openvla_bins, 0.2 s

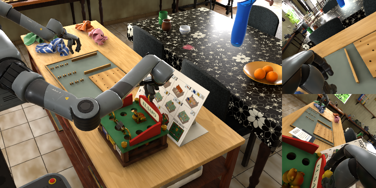R 42 12 1299, -1 80 60, -26 -58 77, 15, tips 17 30 123, 25 61 125, 6 61 124, -14 43 57. L -421 -275 1786, 1 81 58, -63 46 -63, 21, tips 17 -28 124, 25 -66 124, 6 -66 125, -13 -41 66. Base. Camera 983, -1 -82 -58

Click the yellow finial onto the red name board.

128 128 128 128 128 128 44 128 125 128 128 131 128 128 130 128 128 128 128 128 128 128 128 128 128 55 128 128 128 128 128 128 128 128 128 128 128 128 128 128 128
